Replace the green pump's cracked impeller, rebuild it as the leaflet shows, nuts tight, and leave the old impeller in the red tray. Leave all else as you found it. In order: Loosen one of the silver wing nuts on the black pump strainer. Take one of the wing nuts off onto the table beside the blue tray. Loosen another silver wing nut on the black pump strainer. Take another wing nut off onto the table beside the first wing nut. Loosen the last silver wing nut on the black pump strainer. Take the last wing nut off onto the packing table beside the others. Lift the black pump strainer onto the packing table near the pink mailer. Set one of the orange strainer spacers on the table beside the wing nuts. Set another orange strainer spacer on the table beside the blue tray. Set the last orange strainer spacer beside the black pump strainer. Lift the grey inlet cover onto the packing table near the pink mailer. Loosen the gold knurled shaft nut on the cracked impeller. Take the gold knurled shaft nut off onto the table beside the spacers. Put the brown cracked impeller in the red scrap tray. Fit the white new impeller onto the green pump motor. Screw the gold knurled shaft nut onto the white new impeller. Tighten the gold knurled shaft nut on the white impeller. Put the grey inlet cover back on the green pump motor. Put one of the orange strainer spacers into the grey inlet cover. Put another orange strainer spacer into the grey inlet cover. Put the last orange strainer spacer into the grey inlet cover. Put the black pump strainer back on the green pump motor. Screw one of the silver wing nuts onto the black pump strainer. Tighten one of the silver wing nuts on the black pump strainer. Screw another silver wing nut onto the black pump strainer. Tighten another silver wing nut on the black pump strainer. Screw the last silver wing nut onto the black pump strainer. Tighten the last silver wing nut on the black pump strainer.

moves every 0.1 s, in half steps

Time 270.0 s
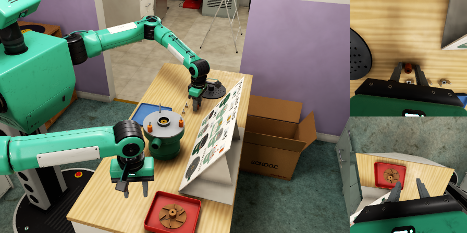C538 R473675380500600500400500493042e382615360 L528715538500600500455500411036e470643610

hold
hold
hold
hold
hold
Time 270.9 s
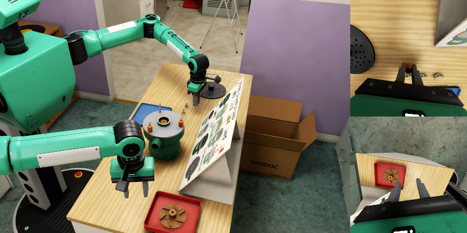C538 R473675381500600500400500493042e382615360 L527706536501600500455500411017e470641610

L460406450
L448400432e516462472
L442398424e520460464
L438398420e522456456
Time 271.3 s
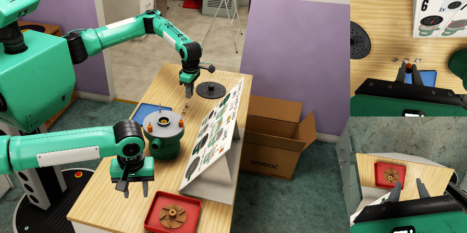C538 R473675380500600500400500493042e382615360 L516685523501600500455500411017e472634606

L436404420
L436404418500500500500
L432412414
L428424408e524454428
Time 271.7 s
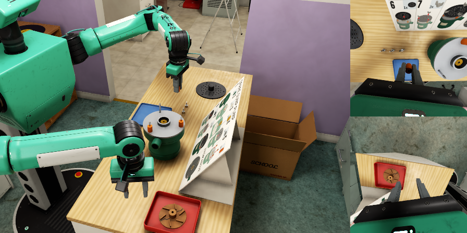C538 R473675380500600500400500493042e382615360 L502667506501600500455500411017e476626596

L425440404e524456418
L428456406e520460418
L436472418
L452486440
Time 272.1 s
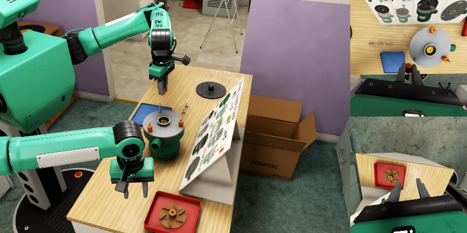C538 R473675380500600500400500493042e382615360 L489659488501600500455501411017e480617580

L470504464
L484516484
L494514496
hold
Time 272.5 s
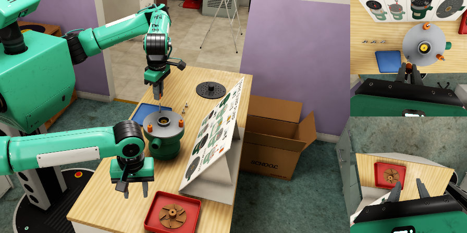C538 R473675380500600500400500493042e382615360 L486661484500600500455500411017e481617576

hold
hold
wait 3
L500500504
hold
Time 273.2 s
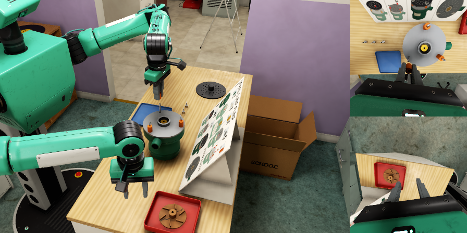C538 R473675380500600500400500493042e382615360 L486661484500600500455500411017e481617576

hold
hold
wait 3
L500514500
L500528500
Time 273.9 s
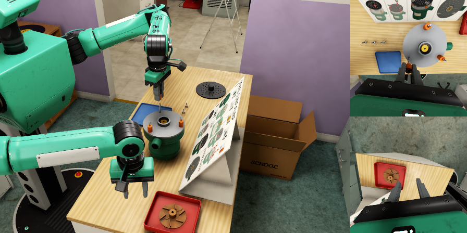C538 R473675380500600500400500493042e382615360 L486663484500600500455500411017e481618576

L500532500
L500526502
L498520502
L498516502
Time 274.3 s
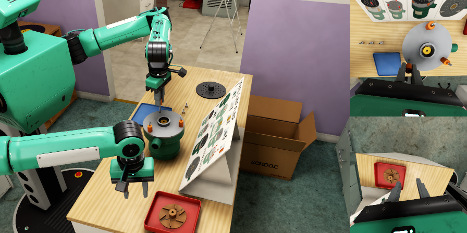C538 R473675380500600500400500493042e382615360 L487669484500600500455500411017e482621577

L498510500
hold
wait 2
L496500500
L496504500
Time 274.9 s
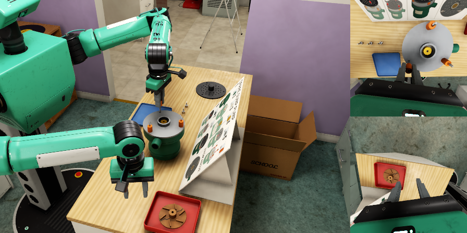C538 R473675380500600500400500493042e382615360 L487670484500600500455500411017e482622577

L498508500
L498508502
L498512502
L500500500
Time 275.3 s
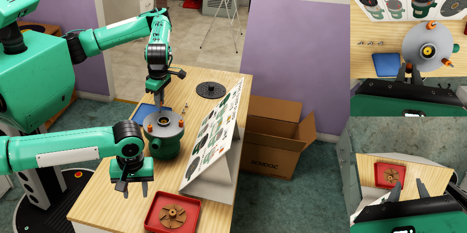C538 R473675380500600500400500493042e382615360 L487670484501600500455500411017e482622577

L498498500
hold
hold
hold
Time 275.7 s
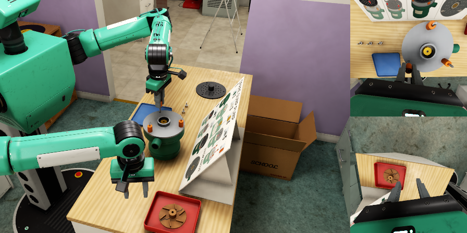C538 R473675380500600500400500493042e382615360 L487670484500600500455500411017e482622576

hold
hold
L498498502
L496498502498500502500
L496500502
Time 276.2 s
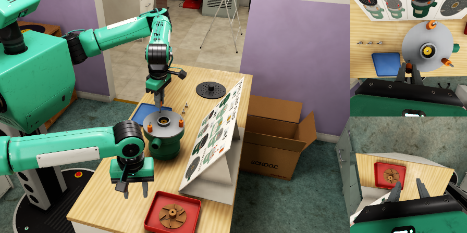C538 R473675380500600500400500493042e382615360 L487670484500600499455499411017e482622577

L496506502
L496510502
L496516500
L498498500
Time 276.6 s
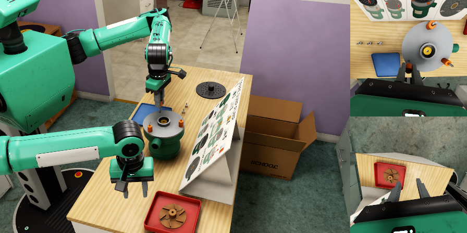C538 R473675380500600500400500493042e382615360 L487670484500600499455499411017e482622577

hold
L498498500500500500500
L496500502
hold
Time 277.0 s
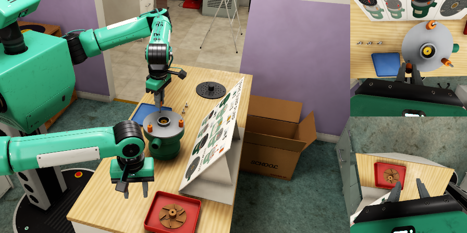C538 R473675380500600500400500493042e382615360 L487670484500600499455499411017e482622577

hold
L498498502
L498496502502500500500
L498498502
L498504500
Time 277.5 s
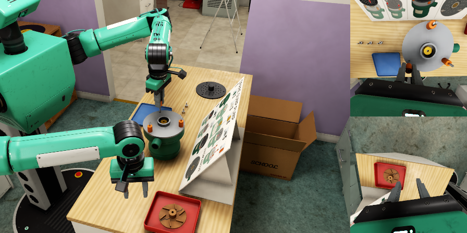C538 R473675380500600500400500493042e382615360 L487670484500600500455500411017e482622577

L498508500
L498512500
L498518500
L500498500
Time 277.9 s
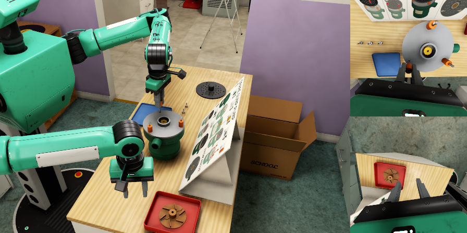C538 R473675380500600500400500493042e382615360 L487670484501600500455500411017e482623577

hold
hold
L496500502
hold
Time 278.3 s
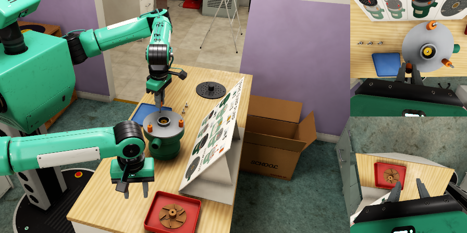C538 R473675380500600500400500493042e382615360 L487670484500600500455500411017e482623577

hold
hold
L500496500
L500498500
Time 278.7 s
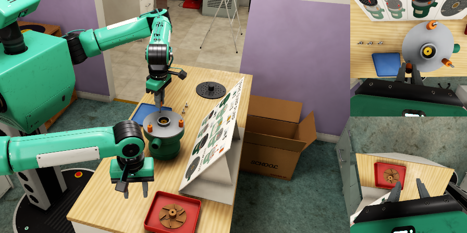C538 R473675380500600500400500493042e382615360 L487670484500600500455500411017e482623577

L500502500
L498508500
L498510500
L500510500
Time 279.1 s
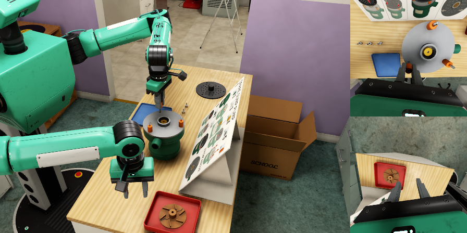C538 R473675380500600500400500493042e382615360 L487672484500600500455500411017e483623576

L500510500
L498510500
L498512500
L498510500
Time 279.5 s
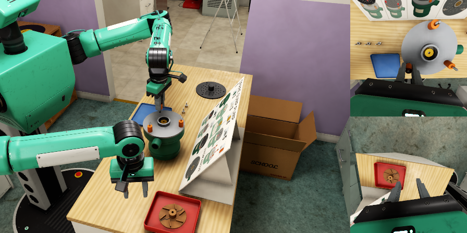C538 R473675380500600500400500493042e382615360 L487674484500600500455500411017e483625577

L498510500
L498510500
L500510500
L500510500
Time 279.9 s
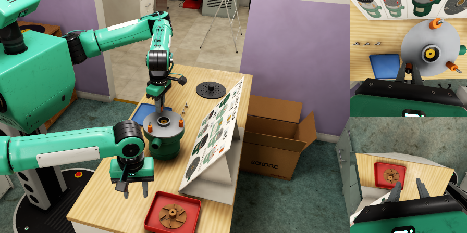C538 R473675380500600500400500493042e382615360 L487677484500600500455500411017e483626577

L498510500
L498510500
hold
hold
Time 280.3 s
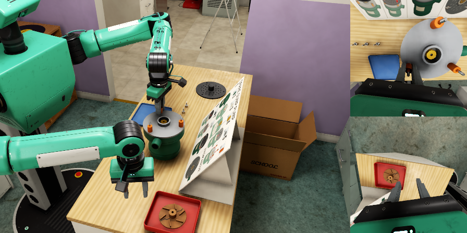C538 R473675380500600500400500493042e382615360 L487678484500600500455500411017e483627577

L500500500500500500520
hold
hold
hold
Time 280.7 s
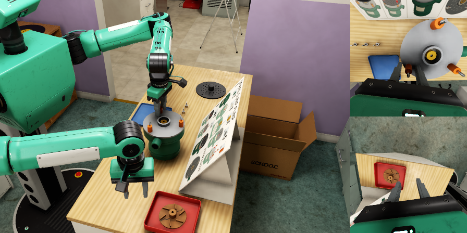C538 R473675380500600500400500493042e382615360 L487679484500600500455500411037e483627577

hold
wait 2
L498474502
L498450502
L498430504e494468496
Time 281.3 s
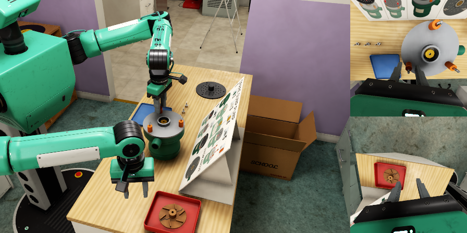C538 R473675380500600500400500493042e382615360 L487674484500600500455500411037e483625577

L502428508e492466500
L514444524
L526470546500498500514
L544496574
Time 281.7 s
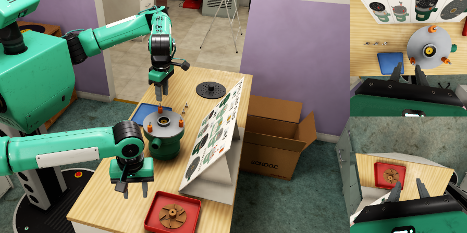C538 R473675380500600500400500493042e382615360 L490663489500600500455500410043e481621581

L559512596500500500500
L567524610e474530582
L567532614e470530580
L567538612e468530574
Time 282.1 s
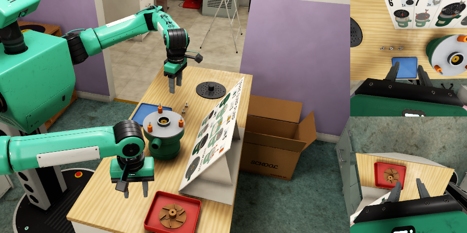C538 R473675380500600500400500493042e382615360 L504667510500600499455499410051e476626598

L567546612e468532566
L569548610
L567548610
L567548610
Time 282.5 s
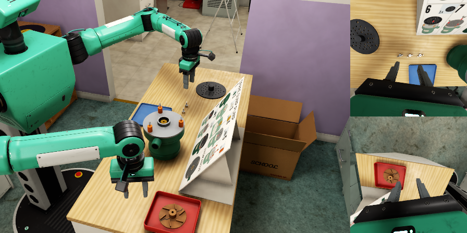C538 R473675380500600500400500493042e382615360 L519677533500600499455499410051e469633611

L565548608
L567550608e482520526
L567548606e486512518
L567548608e490512512
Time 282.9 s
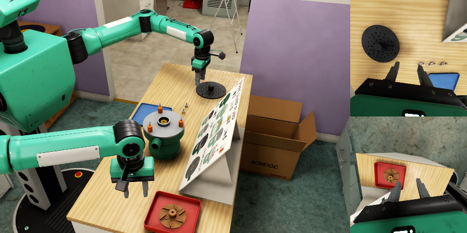C538 R473675381500600500400500493042e382614360 L533688556500600499455499410051e464638618

L565546606e498514504
L559546596
L548544578
L532538550
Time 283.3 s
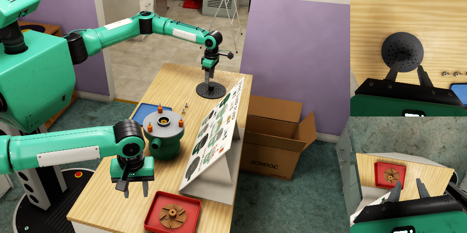C538 R473675381500600500400500493042e382615360 L546699576500600499456499410051e463641619

L516528524
L504514506
hold
L498498498
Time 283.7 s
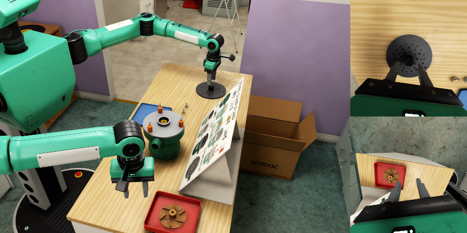C538 R473675380500600500400500493042e382615360 L548703579500600500456500410051e464642619

hold
hold
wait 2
L496494496
hold
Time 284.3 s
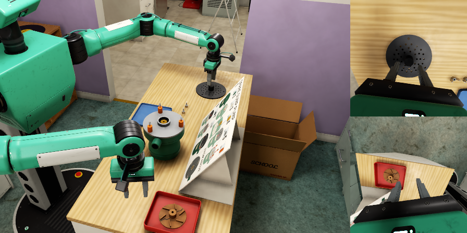C538 R473675381500600500400500493042e382615360 L548703579500600500456500410051e464642619

hold
hold
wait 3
L500514498
L502532498
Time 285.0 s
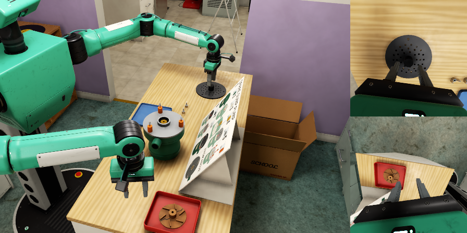C538 R473675380500600500400500493042e382615360 L549705579500600500456500410051e464642618

L502544498500500502500
L500544498
L498534498
L496522500
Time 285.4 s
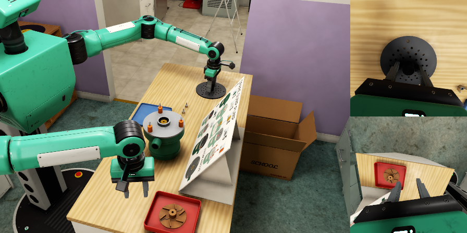C538 R473675381500600500400500493042e382615360 L549714579499600500456499410051e465645617

L496508500
L496502500
hold
L498502498502500500460
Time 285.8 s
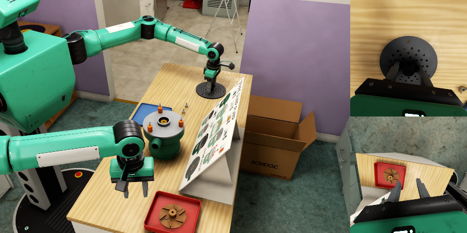C538 R473675380500600500400500493042e382615360 L549714579500600500456499410049e465646617

L498502498502500500460
L498502500500500500462
hold
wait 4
L496486500
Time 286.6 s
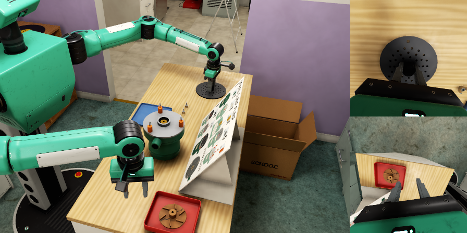C538 R473675380500600500400500493042e382615360 L549714579500600500456500410029e465646617

Re504502502 L494468496e502486498
L488442480
L480426460
L466422434
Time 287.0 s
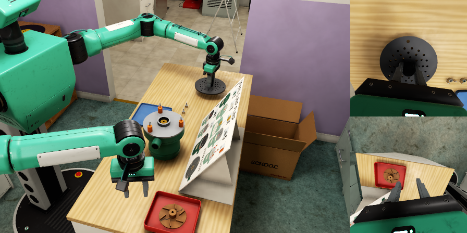C538 R473675381500600500400500493042e382615360 L546703573500600500456500410029e464642618

L456426414
L447430402e514478482
L445430396e518476476
L445432396500500500500e522476470
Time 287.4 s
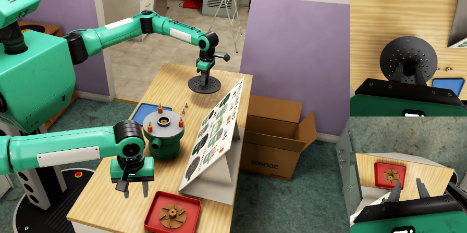C538 R473675380500600500400500493042e382615360 L536689553500600500456500410029e466638616

L445432396e526472462
L445432396
L445430394
L445432394
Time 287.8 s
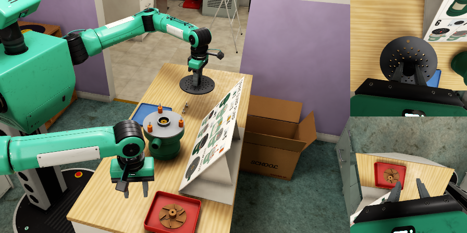C538 R473675380500600500400500493042e382615361 L525675532500600500456500410029e470633608

L443434394
L443442392e532464434
L441450390e532466428
L439464386e530468422
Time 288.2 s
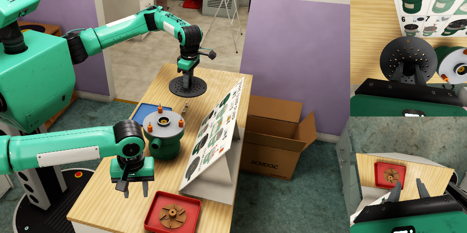C538 R473675380500600500400500493042e382615360 L513664510500600500456500410029e476626595

L439474384e530474414
L439482384e528478410
L437488384e524480408
L439492388
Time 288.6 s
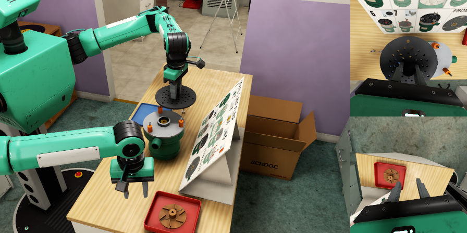C538 R473675380500600500400500493042e382615360 L501662485500600500456500410029e482620578

L443492394
L454494412
L464500436
L478512464
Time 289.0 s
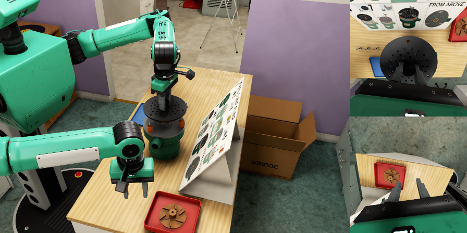C538 R473675380500600500400500493042e382615360 L492661469499600501456500410029e484618561

L490518484e502504482
L496514498
hold
hold
hold
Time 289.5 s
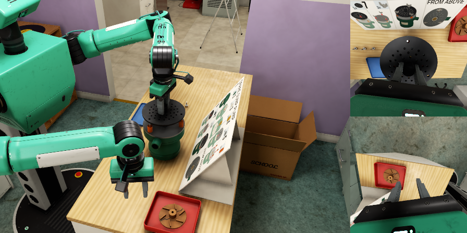C538 R473675380500600500400500493042e382615360 L491664467499600500455500410029e484619559

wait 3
L500498504
hold
L498498504
hold
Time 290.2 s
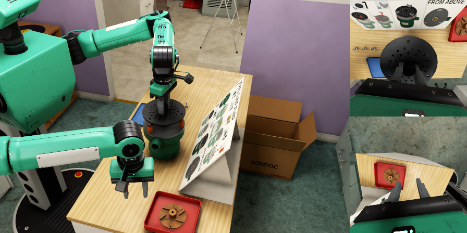C538 R473675380500600500400500493042e382615360 L491664468499600500455500410029e484619560

hold
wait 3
L496506500500500498500
L496516500
L496520500
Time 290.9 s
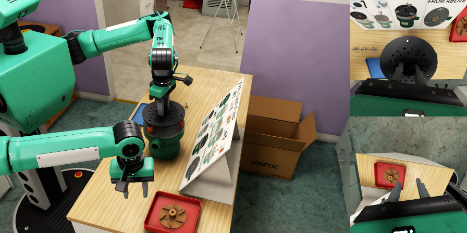C538 R473675380500600500400500493042e382615360 L491667468500600500455500411029e484620560

L498514502498498500500
L496508502
L498502502
hold
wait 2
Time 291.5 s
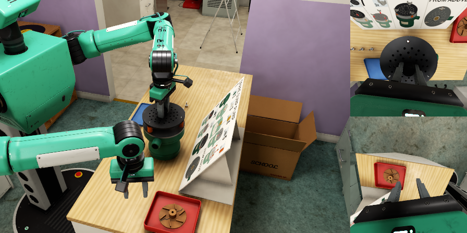C538 R473675380500600500400500493042e382615360 L491668468500600499456500410029e484621560

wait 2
L498500502
L498500502502500500500
L498500502
hold
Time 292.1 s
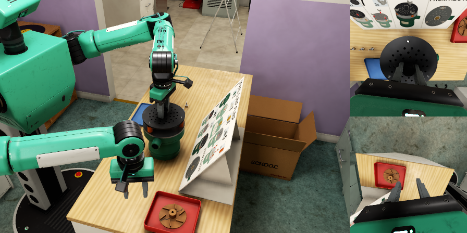C538 R473675380500600500400500493042e382615360 L491669468500600500456500410029e484621560

hold
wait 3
L498500500
L498504500498500500500
L498508502
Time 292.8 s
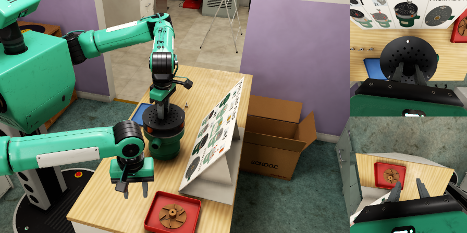C538 R473675380500600500400500493042e382615360 L491670468500600500456500410029e485621560

L498510502
L498508502
hold
hold
